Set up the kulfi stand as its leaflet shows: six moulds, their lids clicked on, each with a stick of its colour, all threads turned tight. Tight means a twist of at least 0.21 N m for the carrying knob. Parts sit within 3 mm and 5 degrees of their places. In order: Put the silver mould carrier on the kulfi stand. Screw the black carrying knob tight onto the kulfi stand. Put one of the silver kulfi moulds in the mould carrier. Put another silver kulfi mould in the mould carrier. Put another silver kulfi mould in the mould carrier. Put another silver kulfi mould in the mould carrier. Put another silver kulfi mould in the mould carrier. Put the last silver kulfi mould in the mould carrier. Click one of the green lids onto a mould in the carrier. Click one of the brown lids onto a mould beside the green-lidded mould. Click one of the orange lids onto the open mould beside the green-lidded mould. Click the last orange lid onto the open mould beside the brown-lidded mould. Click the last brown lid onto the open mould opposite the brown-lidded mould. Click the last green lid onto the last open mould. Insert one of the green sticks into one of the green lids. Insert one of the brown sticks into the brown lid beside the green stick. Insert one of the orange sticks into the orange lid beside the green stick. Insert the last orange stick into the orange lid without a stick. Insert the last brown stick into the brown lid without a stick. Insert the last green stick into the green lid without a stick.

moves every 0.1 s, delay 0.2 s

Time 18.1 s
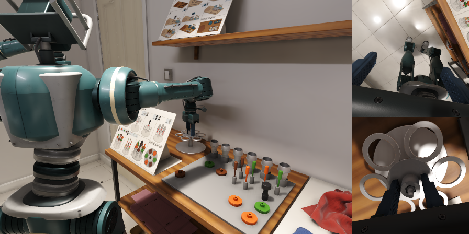C516 R521607521502600502548501412041e526531448 L368536475499600500600501492110e297499460

hold
hold
hold
R501501500
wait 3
R500490500e501492500
R500478499
R501472498500501500500
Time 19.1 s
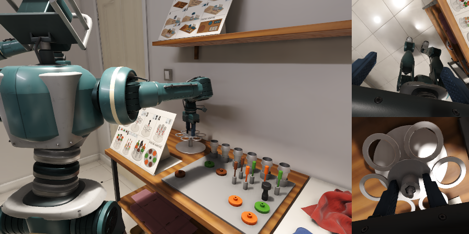C516 R521607521502600502548501412042e526531448 L368536475499600500600501492110e297499460

R504475493500501500504
R511480482500503500500
R519486469500504500500
R524492458500505500500
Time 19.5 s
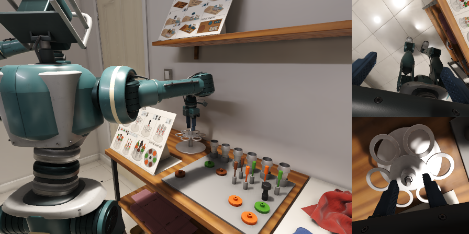C516 R522598519502600502547501412045e528527445 L368536475499600500600501492110e297499460

R526495454499506500500
R528498452499506500500
R528500452499506501500
R528501452500506501500
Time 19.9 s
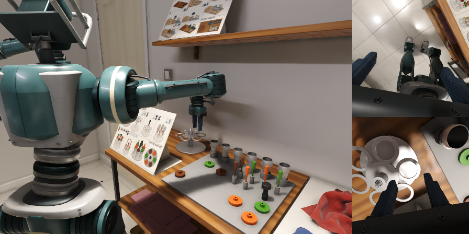C516 R530593503502600502541501409046e536526428 L368536475499600500600501492110e297499460

R527501453500506500500
R527502452499507500500
R528502452499507501500e500511453
R528503452499506501500e497513454
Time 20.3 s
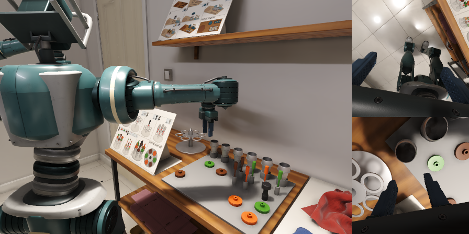C516 R541594482502600502533501405046e541529407 L368536475499600500600501492110e297499460

R528503453500506500500e495513457
R527502453499506500500e492513458
R527502452499506500500
R528502452499506500500
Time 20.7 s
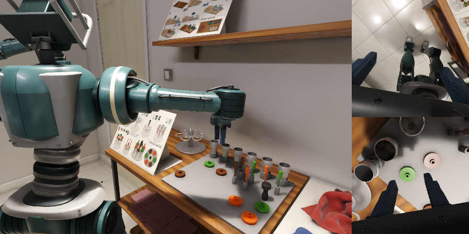C516 R552595462501600501523501403046e539534387 L368536475499600500600501492110e297499460

R528503452499506500500
R528503453500506500500e487506469
R528503452500506500500e486507471
R528504452500506500500e487507476
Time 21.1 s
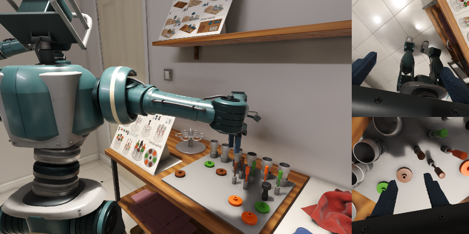C516 R563596441501600500515500401046e534538372 L368536475499600500600501492110e297499460

R527505453499506500500e488502479
R527508454499506500500e490503484
R525509457499506500500
R519512467500505500500
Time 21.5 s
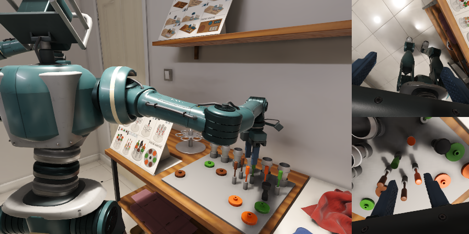C516 R574598420500600500506500400046e528540361 L368536475499600500600501492110e297499460

R512513478500503500500
R506508490
hold
hold
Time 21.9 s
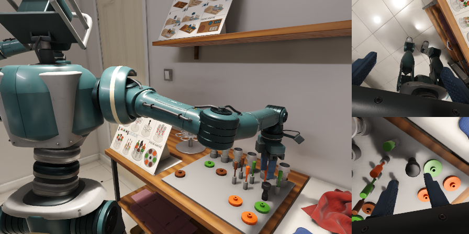C516 R582602405500600500499500400046e525541357 L368536475499600500600501492110e297499460

hold
hold
R500500501
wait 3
R500510500
R500520500500500499500
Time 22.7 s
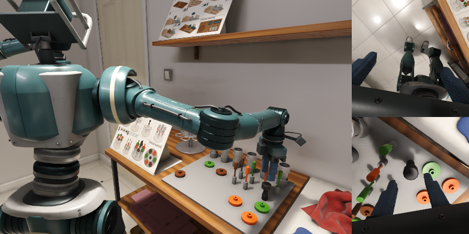C516 R582603405500600500499500400046e525541357 L368536475499600500600501492110e297499460

R500523499e499509501
R500520499
R500518499
R500516500
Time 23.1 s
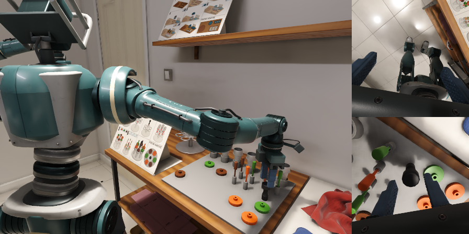C516 R582610405501600500499500400046e525543357 L368536475499600500600501492110e297499460

R500510501501500500500
hold
hold
hold
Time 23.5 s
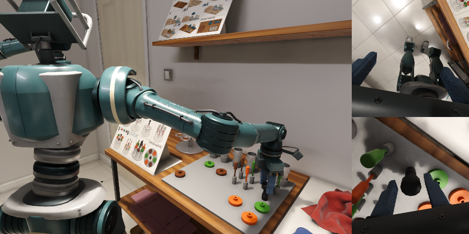C516 R582616405501600501499501400046e525544358 L368536475499600500600501492110e297499460

R500500500500500500460
R500500499500500500460
R500500499500500500460
R500499500500500500464
hold
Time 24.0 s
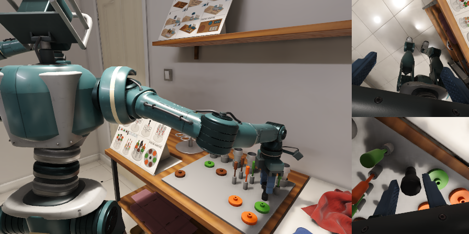C516 R582616405501600501499501400036e525544358 L368536475499600500600501492110e297499460

hold
hold
hold
R500488500
R499475500e499495496
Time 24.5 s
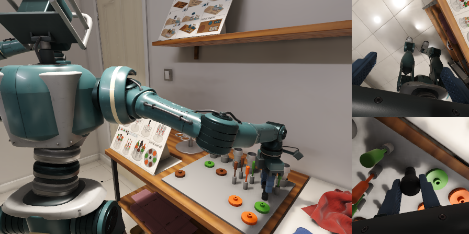C516 R582616405501600501499501400030e525544358 L368536475499600500600501492110e297499460

R491468501500498500500e495495491
R480468502500495500500
R466472507500491500500
R455477513499488501500e489496485
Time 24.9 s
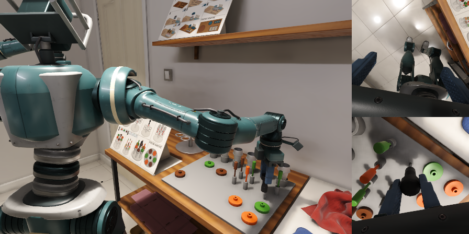C516 R580605405501600501501501400030e524543356 L368536475499600500600501492110e297499460

R451482521499486501500
R452485528500485501500
R455489534500485501500e506498507
R459491539500485501500e513501517
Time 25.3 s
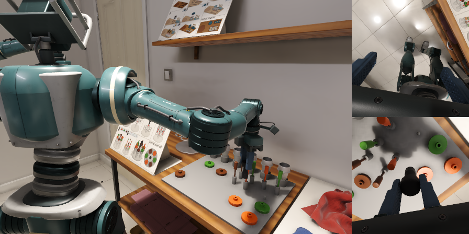C516 R562596412501600500519500402030e520540350 L368536475499600500600501492110e297499460

R463492544500485501500e519498525
R466493546500485501500e522495531
R470493548500485501500e524493539
R473493550500485500500e524492546
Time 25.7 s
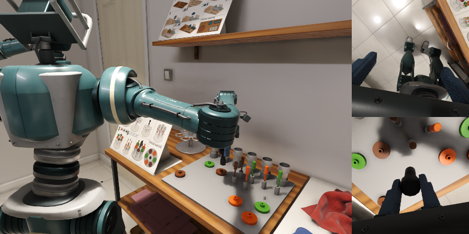C516 R546592430501600500540500408030e524539356 L368536475499600500600501492110e297499460

R475493552500485500500e522493550
R477493553501485500500
R480492554501485501500
R482493554500485501500
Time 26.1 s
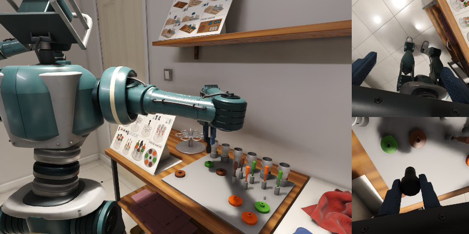C516 R535589452501600500559499419030e535536374 L368536475499600500600501492110e297499460

R484493555500485500500
R485493555501486500500
R486493555501486500500
R487493555500485500500
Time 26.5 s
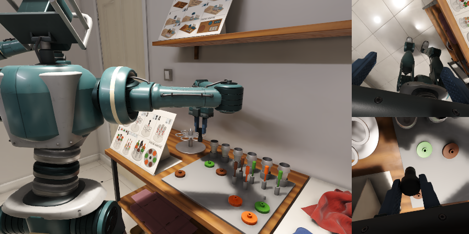C516 R529586475500600499575500434030e541530398 L368536475499600500600501492110e297499460

R488493556500485500500e486488556
R488494556501485500500e482487555
R490494556501485500500
R492497552501486500500
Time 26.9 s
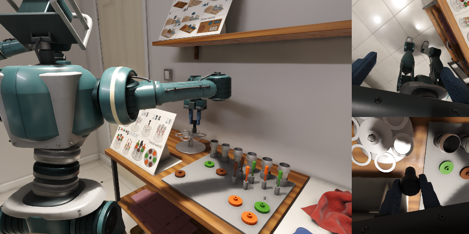C516 R524583499500600499588500452030e538526422 L368536475499600500600501492110e297499460

R494500541501489500500
R496502528501493500500
R499502514501496500500
hold
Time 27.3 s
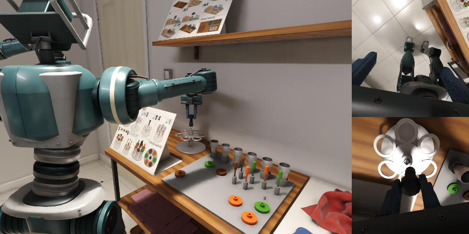C516 R521582518500600499595500469030e529523443 L368536475499600500600501492110e297499460

hold
hold
R500499500
hold
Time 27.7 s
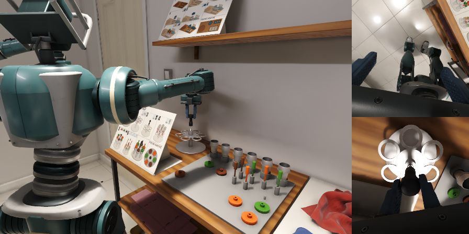C516 R521582521500600500596500471030e527524446 L368536475499600500600501492110e297499460

R500503500
R500508499
R500512499
R500512499
R500509500
hold
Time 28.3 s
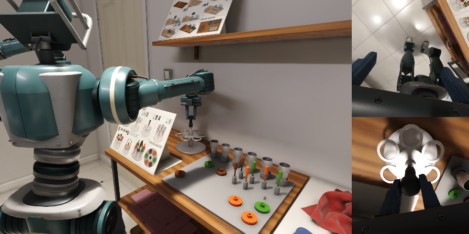C516 R521585520500600500596500471030e527525446 L368536475499600500600501492110e297499460

hold
hold
R500502500
R500504500500501500500
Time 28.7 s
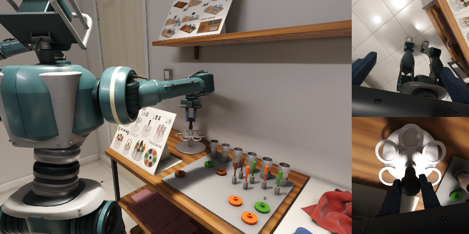C516 R521587520500600500596500471030e527526446 L368536475499600500600501492110e297499460

R500504500500508500500
R500502500500518500500
R500501500500534500500
R500501500500548500500
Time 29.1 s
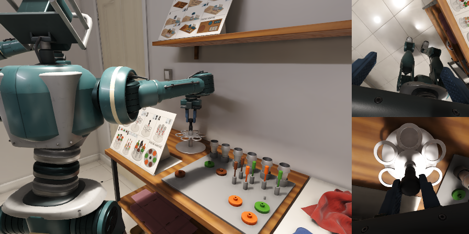C516 R521588520500600500593500463030e527526446 L368536475499600500600501492110e297499460

R500501500500554500500
R500501500500555499500e499496502
R500501500500555499500
R500501500500555499500
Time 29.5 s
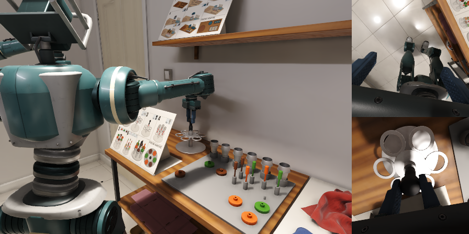C516 R521588520499600500549501413030e527526446 L368536475499600500600501492110e297499460

R500501500499555500500
R500501500499556500500
R500501500499556499500
R500501500499555499500e498496503
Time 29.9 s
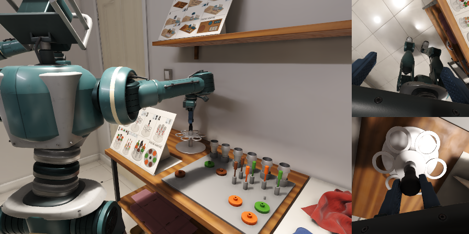C516 R521589520499600501471501404030e527525446 L368536475499600500600501492110e297499460

R500501500499555500500
R500500500499556500500
R500500500499556500500
R500500500500555500500
